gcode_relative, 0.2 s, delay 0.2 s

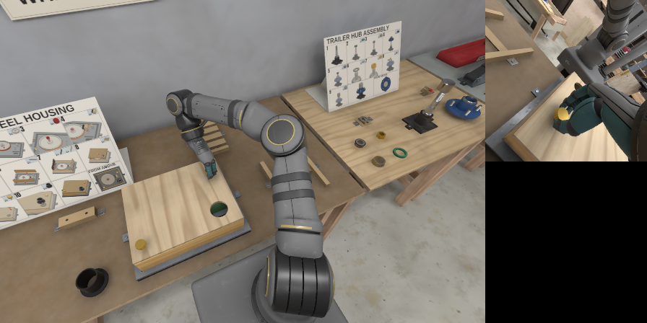R 450 40 901, 0 0 -100, -100 -7 0, 19, tips 12 22 104, 18 54 105, 3 54 104. Base. Camera 10 127 1484, 57 -26 -78, -41 -91 0

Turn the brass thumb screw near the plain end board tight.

G91 G1 X-0.6 Y0.7 Z0.4 A0.1 B-0.3 C-22.9 S2.2
M100 (thumb) 0.1 0.3 1.3
M100 (index) -0.1 -0.8 1.1
